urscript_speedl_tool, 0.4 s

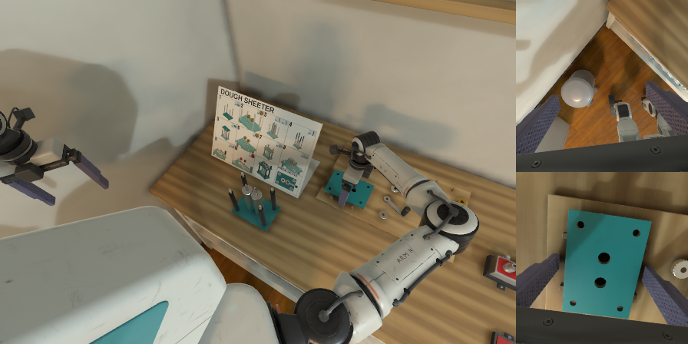R 249 862 468, 0 100 0, 54 0 84, 124. L -523 542 322, 0 100 0, 95 0 30, 128. Base. Camera 890, -8 84 54, 100 10 0

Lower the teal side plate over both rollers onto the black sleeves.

speedl(in_tool([0.000, 0.000, 0.000, 0.00, 0.00, 0.00]), a=5) # right
rq_move(127) # right
speedl(in_tool([0.000, 0.000, 0.000, 0.00, 0.00, 0.00]), a=5) # left
rq_move(0) # left
set_base([0.000, 0.000, 0.000])
